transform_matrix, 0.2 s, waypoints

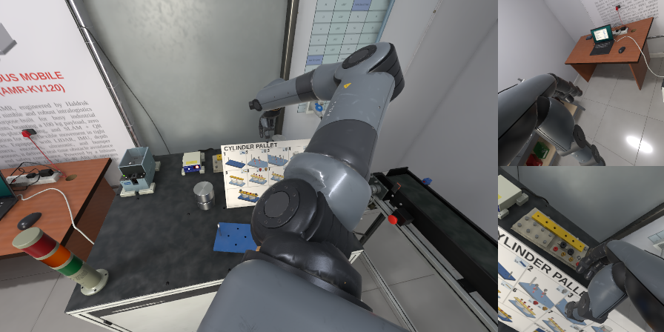R 336 -746 303, -15 21 -97, 54 -80 -26, 50, tips 17 13 123, 27 80 125, 6 80 125, -13 40 67. L 428 392 621, 0 0 -100, -100 0 0, 96, tips 17 13 122, 29 -106 123, 6 -107 125, -18 -107 121. Base. Head -64 41. Camera 87 -75 752, 33 -68 -66, -90 -44 0
right matrix: 0.829 0.540 -0.147 0.336 0.559 -0.802 0.209 -0.746 -0.005 -0.256 -0.967 0.303; gripper: 0.050; thumb: 0.017 0.013 0.123; index: 0.027 0.080 0.125; middle: 0.006 0.080 0.125; ring: -0.013 0.040 0.067
left matrix: 0.000 -1.000 0.000 0.428 -1.000 0.000 0.000 0.392 0.000 0.000 -1.000 0.621; gripper: 0.096; thumb: 0.017 0.013 0.122; index: 0.029 -0.106 0.123; middle: 0.006 -0.107 0.125; ring: -0.018 -0.107 0.121
base: 0.000 0.000 0.000
head: -1.115 0.716

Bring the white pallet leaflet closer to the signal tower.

right matrix: 0.836 0.527 -0.152 0.332 0.548 -0.810 0.208 -0.755 -0.014 -0.257 -0.966 0.302; thumb: 0.017 0.014 0.123; index: 0.027 0.081 0.125; ring: -0.013 0.040 0.068
